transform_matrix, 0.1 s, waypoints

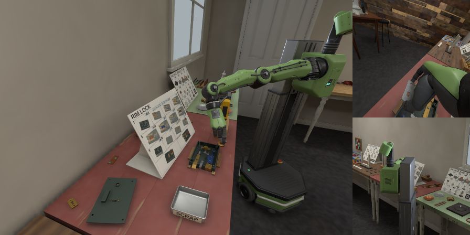R 203 -766 130, 5 27 -96, 92 -39 -6, 36, tips 15 11 124, 15 81 125, 7 45 63, -10 42 56. Base. Camera 726 -1193 550, -83 31 -45, 34 94 3
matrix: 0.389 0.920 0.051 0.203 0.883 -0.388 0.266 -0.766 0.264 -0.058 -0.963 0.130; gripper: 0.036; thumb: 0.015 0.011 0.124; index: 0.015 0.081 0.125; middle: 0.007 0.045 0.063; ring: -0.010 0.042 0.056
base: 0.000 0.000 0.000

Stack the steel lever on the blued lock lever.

matrix: 0.559 0.827 0.064 0.202 0.818 -0.562 0.123 -0.802 0.137 -0.017 -0.990 0.076; gripper: 0.022; thumb: 0.015 0.021 0.123; index: 0.016 0.073 0.125; middle: 0.007 0.044 0.063
